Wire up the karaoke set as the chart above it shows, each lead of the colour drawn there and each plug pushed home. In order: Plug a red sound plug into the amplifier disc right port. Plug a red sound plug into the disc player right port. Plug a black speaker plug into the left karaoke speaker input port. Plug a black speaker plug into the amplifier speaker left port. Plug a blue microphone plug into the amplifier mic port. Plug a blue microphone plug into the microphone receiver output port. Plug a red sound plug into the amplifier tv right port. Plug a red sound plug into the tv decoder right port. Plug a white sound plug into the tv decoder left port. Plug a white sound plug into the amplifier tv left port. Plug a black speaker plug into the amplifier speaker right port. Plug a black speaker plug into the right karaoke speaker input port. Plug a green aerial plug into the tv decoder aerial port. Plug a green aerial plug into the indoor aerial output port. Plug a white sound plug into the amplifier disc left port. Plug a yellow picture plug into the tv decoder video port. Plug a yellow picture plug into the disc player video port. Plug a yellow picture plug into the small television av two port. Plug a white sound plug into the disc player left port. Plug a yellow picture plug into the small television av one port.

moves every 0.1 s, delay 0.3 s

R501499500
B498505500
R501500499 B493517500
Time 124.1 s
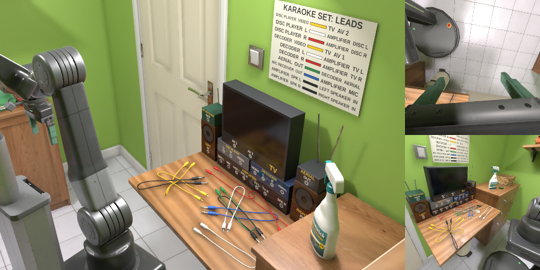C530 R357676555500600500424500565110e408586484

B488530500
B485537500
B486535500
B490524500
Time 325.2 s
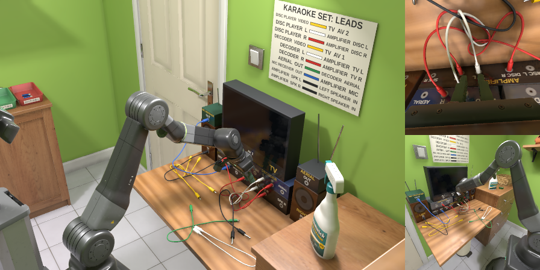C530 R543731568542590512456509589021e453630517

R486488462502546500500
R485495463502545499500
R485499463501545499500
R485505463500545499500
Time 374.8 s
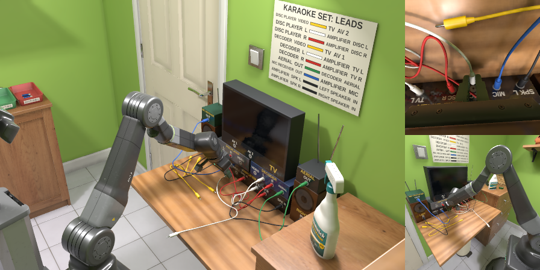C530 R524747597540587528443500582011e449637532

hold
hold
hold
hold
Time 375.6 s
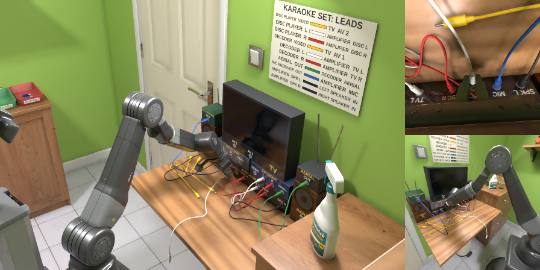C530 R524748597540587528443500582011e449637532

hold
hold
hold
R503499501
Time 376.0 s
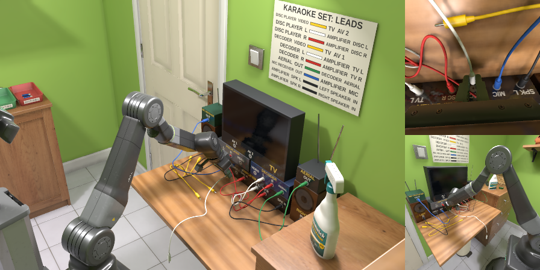C530 R524748597540587528443500582011e449637532

R507498503
R507499503
R505499502
R504499502
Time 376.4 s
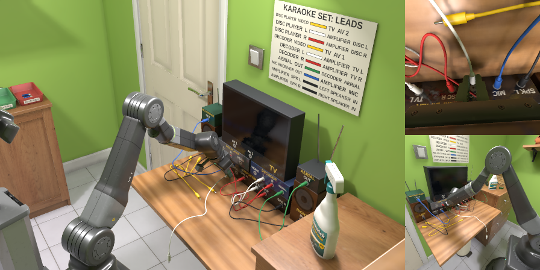C530 R525747598540587528443500582011e449638532

R504499502
hold
R501499500500500500500
hold
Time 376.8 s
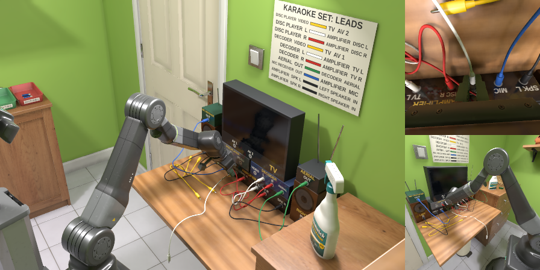C530 R527747599540587528443500582011e451639533

hold
hold
R503499502
R506499503
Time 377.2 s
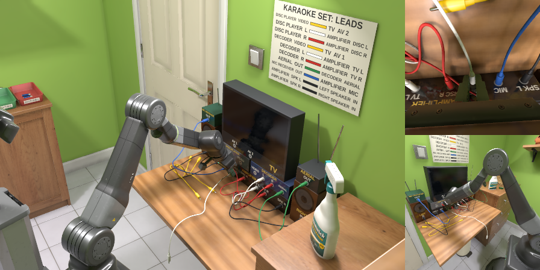C530 R527747599539588528443500582011e451639533

R508499504
R508499505
R509499506
R510499507
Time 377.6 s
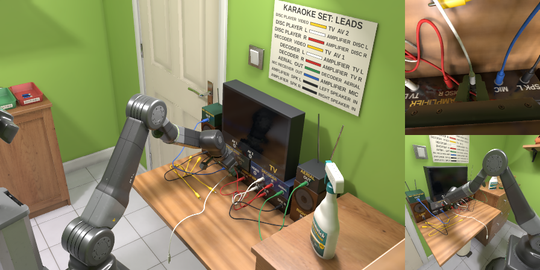C530 R529747600539588527442500582011e452640534

R509499506
R507499504
R504499502
R502499501
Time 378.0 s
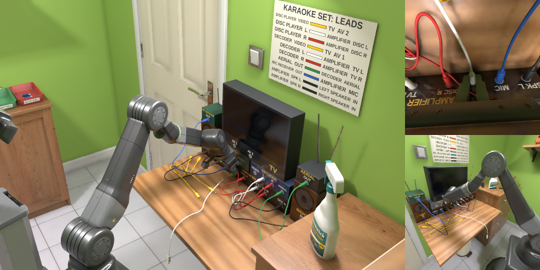C530 R530747601538588527443500582011e453642535

R501499500
hold
hold
R500499499500500500500
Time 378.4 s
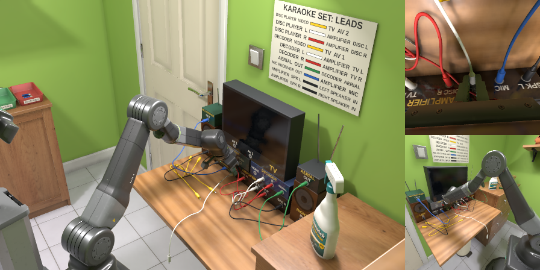C530 R530747601539588528442500582011e453641535

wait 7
R499499499500500500510
hold
hold
hold
hold
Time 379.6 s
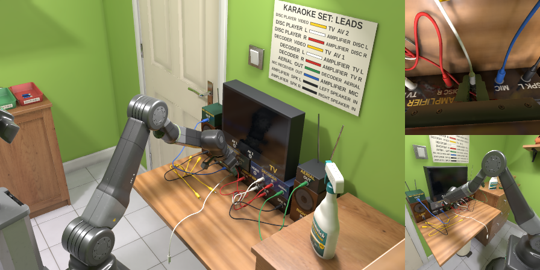C530 R530747601539588528442500582011e452641534

hold
R497492497
R493484494
R486476488
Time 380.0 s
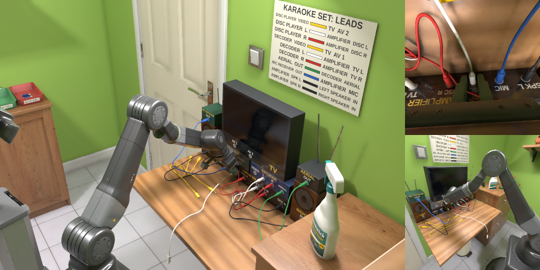C530 R529747601539588528442500582020e452641534

R479471480499499501500
R472469468498497503500
R467472459497495505500
R464481454496494505500
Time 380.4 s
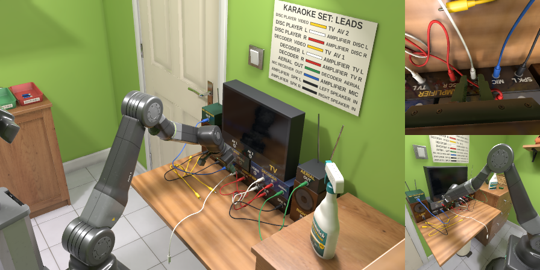C530 R525740597539588528442500581021e449636530

R463489452495494505500
R462494450494494506500
R461497449495493506500
R461500449495493506500
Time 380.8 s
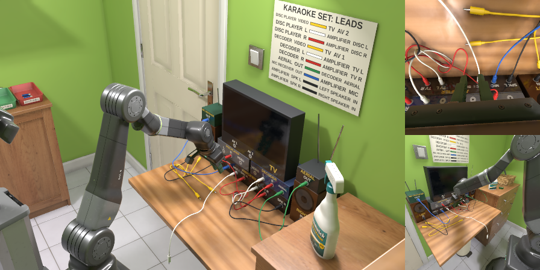C530 R510729579531591526436500577021e438623515

R461502449494494505497
R461505450494494505500
R462508450495493505500
R465514453495494505500
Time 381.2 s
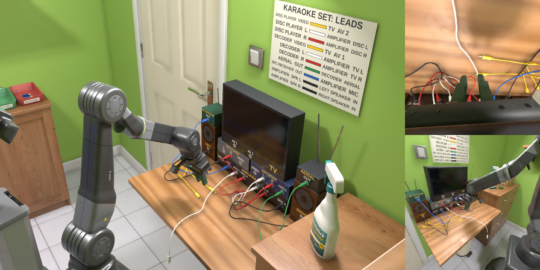C530 R494728557521595522428500570021e428615499

R469518459495495505500
R477515470496496503500
R486510482497498502500
R493506491498499501500
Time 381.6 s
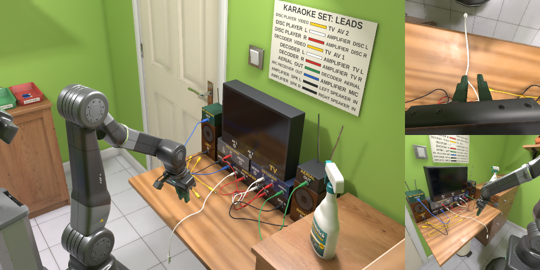C530 R476734534512598516422500562018e417611484

hold
hold
hold
hold
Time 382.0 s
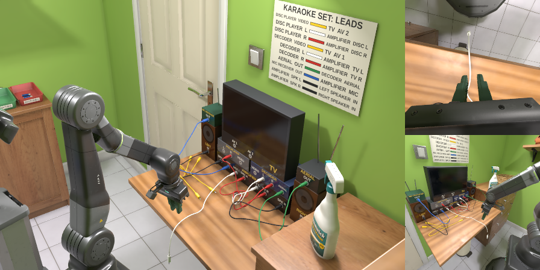C530 R472737529511598514420500560018e416611483

hold
R501500500
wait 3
R496506495498500501500
R493513490496500503500
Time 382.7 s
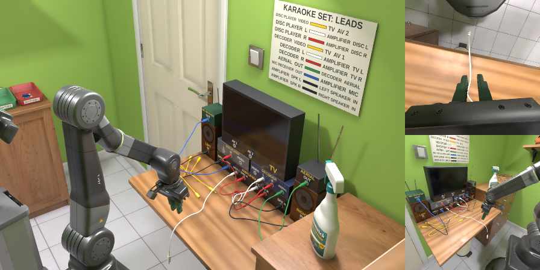C530 R473737529510598514420500560018e417611483

R489521484495501505500
R487526480493501506500
R487528481493501505500
R490528486495501504500
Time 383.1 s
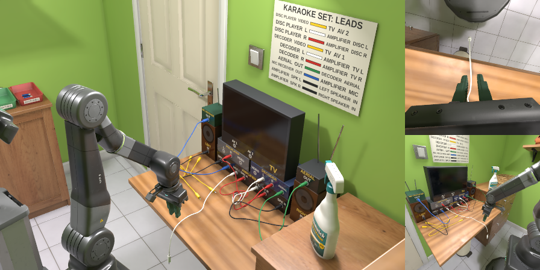C530 R471741526507599510420500560018e418611485

R494526491497500503500
R497523496498500501500
R499521498
R500520500
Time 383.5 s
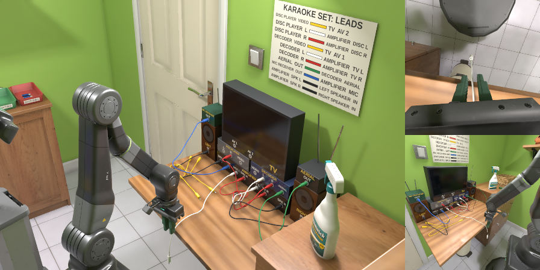C530 R466754518500600501421499562018e426614494

R500518500
R499515500
R499508499
hold
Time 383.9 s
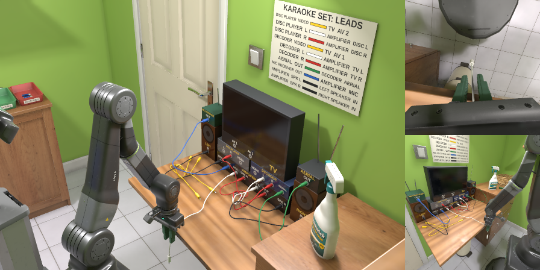C530 R465763518500600500421500562018e434618504

hold
R500500500500500500482
hold
hold
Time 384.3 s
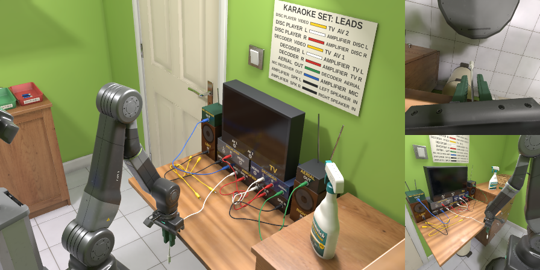C530 R465766518500600500421500562018e437620508

hold
hold
hold
hold
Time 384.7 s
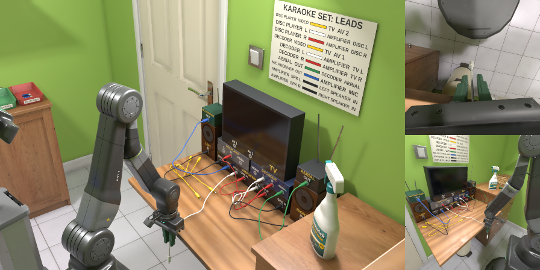C530 R465766518500600500421500562006e437620508

hold
R500492501
R500483503
R500473506
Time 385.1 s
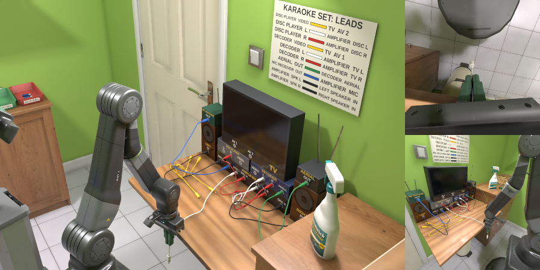C530 R465766518500600500421500562003e437620508

R500466508
R500463508
R501462507
R502462507
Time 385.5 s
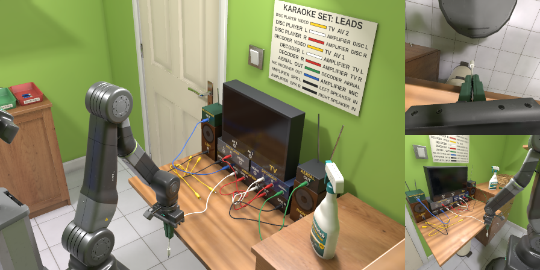C530 R466757520500600500421500562003e431617502

R502463507
R503463506
R506464504500499500500
R518471500500494500500
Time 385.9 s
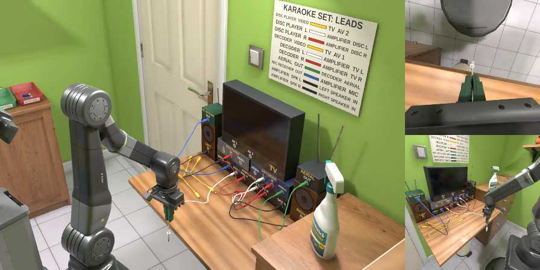C530 R466741523500600500421500562003e420612488

R532479495500489500500
R541488491500486500500
R544494489500484500500
R544497487499484500500
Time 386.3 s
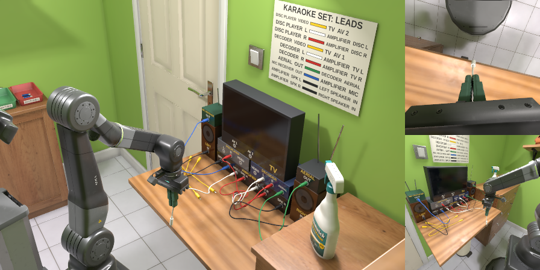C530 R472726524500600500417500556003e414611479

R543500485498486500500
R541502484497487500500
R539504483496488500500
R538505482496489500500
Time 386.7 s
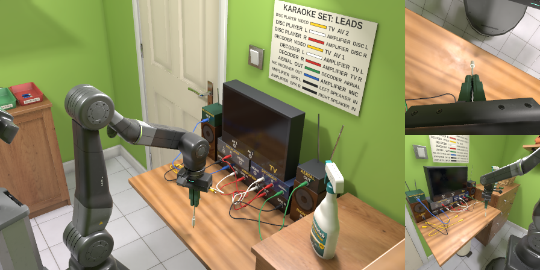C530 R491723519499600499407499536003e423612485

R535506483496490500500
R527505486497493500500
R518503490498495499500
R508501495
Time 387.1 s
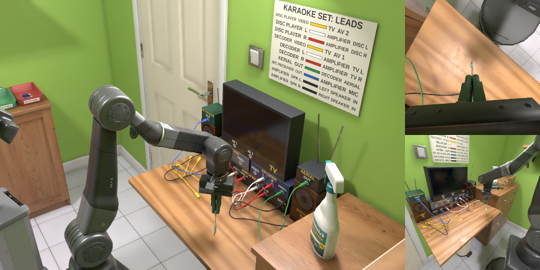C530 R509725512498600494402499518003e436615490

hold
hold
hold
R499499500
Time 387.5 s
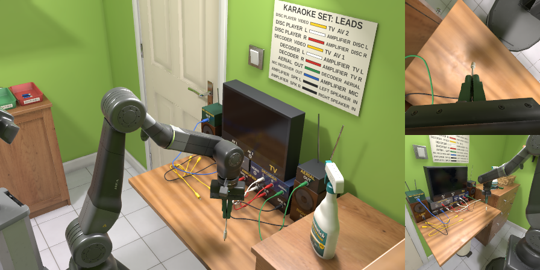C530 R516727508499600491401500512003e443617491

hold
R498498500
hold
R499499500
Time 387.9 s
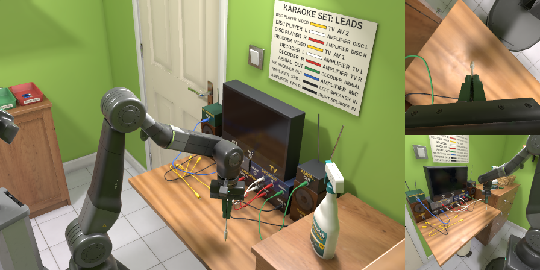C530 R516727508499600491401500512003e443617491

hold
hold
hold
R499506500498500501500
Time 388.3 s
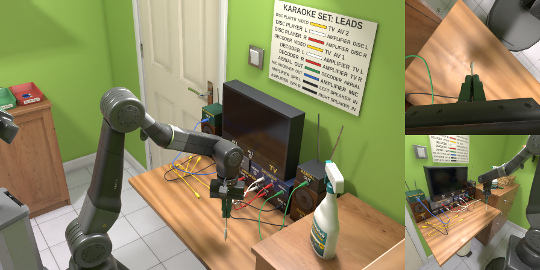C530 R516727508499600491401500512003e442617491

R499513501496500501500
R500517506494500501500
R501518511491500501500
R501519515490500501500
R501518517490500501500
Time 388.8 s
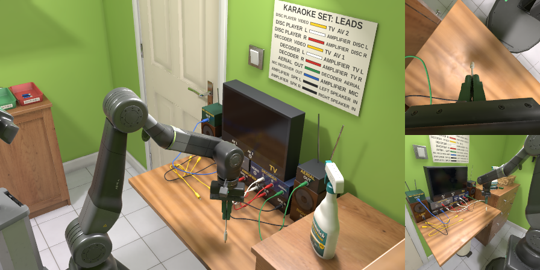C530 R516729508498599488401499512003e445618493

R501517517491500500500
R502517516493500500500
R501517515495500501500
R501518515496500501500
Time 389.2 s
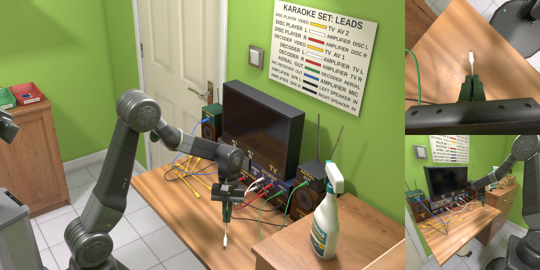C530 R517738515496596474401499512003e452624503

R501518514497500500500
R501518513
R501515511
R500512508499500500537
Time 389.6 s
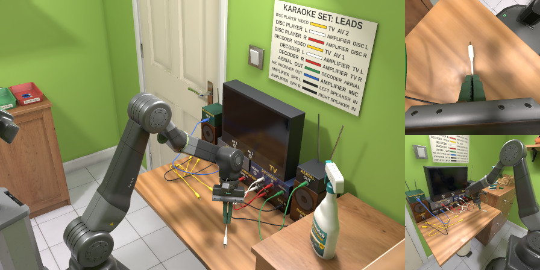C530 R518746522495594465401500513003e458630512

R499506504
hold
hold
hold
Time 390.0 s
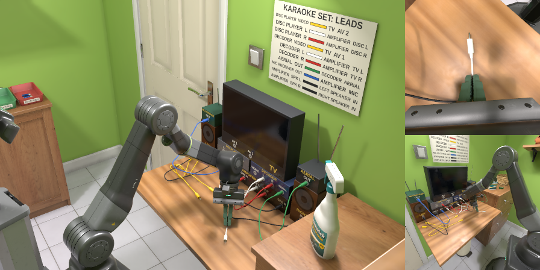C530 R518753527495593463401500513003e461635518

hold
hold
hold
R500491500
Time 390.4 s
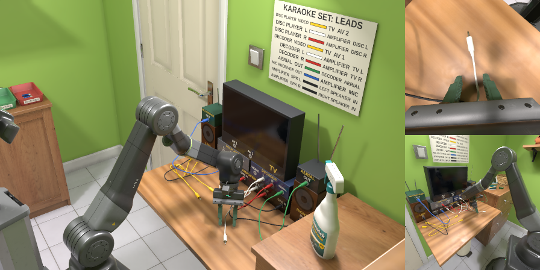C530 R518754527495593463401500513040e462636518

R499482500501500500500
R497471502506500499500
R496464504513500498500
R493462508522500497500
R492465510527500497500
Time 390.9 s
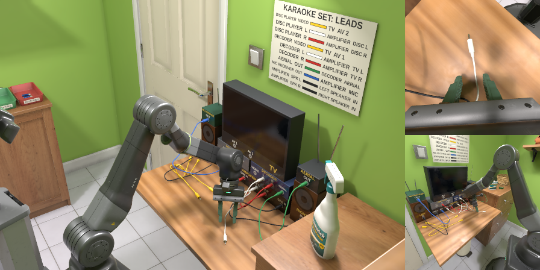C530 R518746528496594466401500512040e458631515

R493472508524500497500
R495481506517500498500
R497490504509500499500
hold
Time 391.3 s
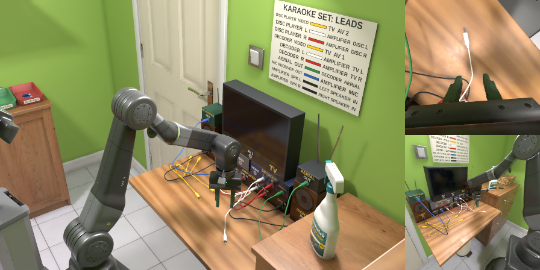C530 R515731531500600501401500512040e445620500

hold
hold
hold
hold
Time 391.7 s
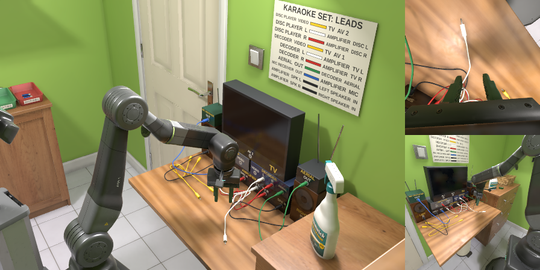C530 R515729532501600509401500512040e443619497

hold
R499500499
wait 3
R498495504501505500500
R497489510502512500497
R495480518503522499500
R494473526504530498500
R493468531505536497500
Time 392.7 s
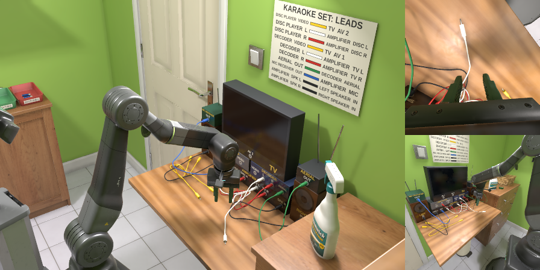C530 R514728534501600510402500518040e442618497

R493468533506540496495
R493474533505541495500
R493483532504542495497
R493496532504542494500
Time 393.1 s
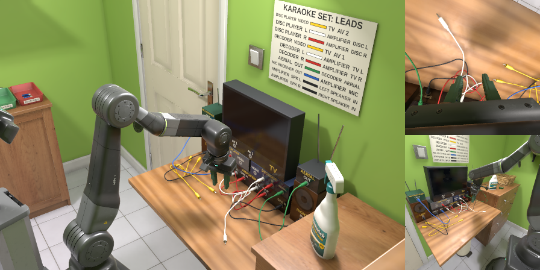C530 R512716546511599513422500562032e433616496

R493507532503541493497
R493519531501541493500
R492530529500542493500
R492539528500541493500
